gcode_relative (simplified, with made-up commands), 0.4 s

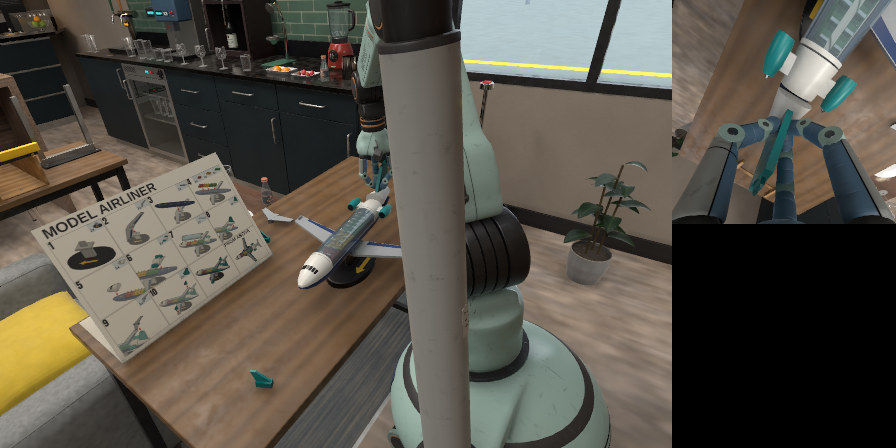R 328 -335 155, -8 -3 -100, 99 12 -8, 4, tips 0 -13 147, 6 6 145, -6 6 145. Base. Camera -158 463 631, 52 -66 -54, -80 -60 -5

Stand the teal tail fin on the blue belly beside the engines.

G91 G1 X-1.7 Y2.5 Z-6.2 A-0.3 B-0.2 C-0.2 S0.0
M100 (index) 0.9 -1.3 0.2
M100 (middle) -0.9 -1.1 0.3
